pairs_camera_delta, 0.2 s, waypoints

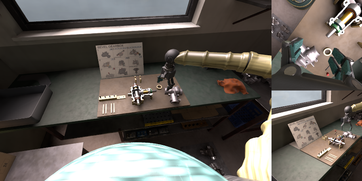R 217 -46 826, 0 67 75, -56 -62 55, 89. Base. Head -2 49. Camera 737, 0 -66 -75

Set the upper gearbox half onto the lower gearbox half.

position x=+32 y=+20 z=+5 rotation rx=+0.0 ry=-10.2 rz=-11.6 grip=+1 | base forward=+0 left=+0 turn_left=+0.0
